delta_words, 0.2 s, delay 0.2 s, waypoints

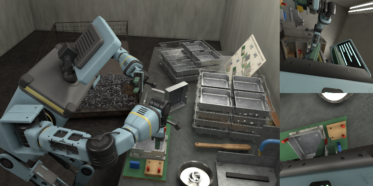R 82 873 923, 0 100 -1, -15 -1 -99, 10. L -19 746 1209, -15 -31 -94, 3 -95 31, 40. Base. Camera 989, 0 54 84, 100 0 0

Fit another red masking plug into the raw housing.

R left 42 up 2 away 86 tipaway 0 close 10 L right 0 tipaway 0 B500500500
